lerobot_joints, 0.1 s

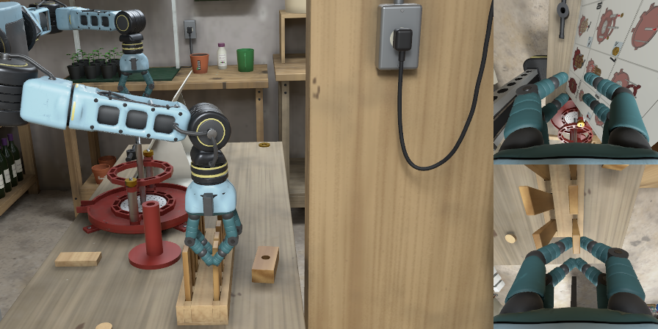R joints 79 72 -94 75 90 -75 15, 478 -501 137, 1 0 -100, 98 -21 1, 4, tips 18 -9 130, 19 11 131, -19 4 131, -19 -6 130. L joints 120 88 -121 128 90 -89 -141, 362 337 231, 0 0 -100, 100 -1 0, 21, tips 18 19 131, 19 -18 131, -19 -19 131, -19 19 131. Torso joints 747. Base. Camera 387 -1365 596, 16 93 -33, 98 -18 -3
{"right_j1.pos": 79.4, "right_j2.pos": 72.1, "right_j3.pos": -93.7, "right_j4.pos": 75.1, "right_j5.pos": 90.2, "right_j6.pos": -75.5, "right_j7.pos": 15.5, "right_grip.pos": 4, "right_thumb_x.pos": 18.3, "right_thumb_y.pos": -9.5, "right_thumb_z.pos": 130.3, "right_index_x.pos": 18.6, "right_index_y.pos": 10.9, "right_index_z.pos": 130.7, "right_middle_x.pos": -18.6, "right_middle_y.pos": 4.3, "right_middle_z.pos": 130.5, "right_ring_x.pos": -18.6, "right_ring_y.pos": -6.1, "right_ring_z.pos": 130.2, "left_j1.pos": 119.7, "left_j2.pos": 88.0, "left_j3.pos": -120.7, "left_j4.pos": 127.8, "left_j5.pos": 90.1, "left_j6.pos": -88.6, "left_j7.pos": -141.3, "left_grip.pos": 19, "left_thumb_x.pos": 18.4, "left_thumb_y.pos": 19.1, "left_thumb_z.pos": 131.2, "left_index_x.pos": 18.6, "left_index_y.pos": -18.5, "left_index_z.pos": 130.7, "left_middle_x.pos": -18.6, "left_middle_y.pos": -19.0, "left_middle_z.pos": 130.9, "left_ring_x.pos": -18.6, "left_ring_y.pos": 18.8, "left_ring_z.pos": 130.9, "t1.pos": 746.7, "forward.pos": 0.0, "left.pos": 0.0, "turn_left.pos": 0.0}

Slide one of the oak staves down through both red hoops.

{"right_j1.pos": 83.0, "right_j2.pos": 73.8, "right_j3.pos": -91.4, "right_j4.pos": 77.3, "right_j5.pos": 89.8, "right_j6.pos": -81.3, "right_j7.pos": 15.5, "right_grip.pos": 0, "right_thumb_x.pos": 18.3, "right_thumb_y.pos": 3.3, "right_thumb_z.pos": 124.3, "right_index_x.pos": 18.6, "right_index_y.pos": -9.4, "right_index_z.pos": 120.0, "right_middle_x.pos": -18.6, "right_middle_y.pos": -14.8, "right_middle_z.pos": 119.2, "right_ring_x.pos": -18.6, "right_ring_y.pos": 12.3, "right_ring_z.pos": 119.7, "left_j1.pos": 119.7, "left_j2.pos": 88.1, "left_j3.pos": -120.7, "left_j4.pos": 127.8, "left_j5.pos": 90.0, "left_j6.pos": -88.6, "left_j7.pos": -141.3, "left_grip.pos": 20, "left_thumb_x.pos": 18.4, "left_thumb_y.pos": 19.2, "left_thumb_z.pos": 131.2, "left_index_x.pos": 18.6, "left_index_y.pos": -18.8, "left_index_z.pos": 130.8, "left_middle_x.pos": -18.6, "left_middle_y.pos": -19.3, "left_middle_z.pos": 130.9, "left_ring_x.pos": -18.6, "left_ring_y.pos": 19.6, "left_ring_z.pos": 131.0, "t1.pos": 746.8, "forward.pos": 0.2, "left.pos": 0.1, "turn_left.pos": 0.0}
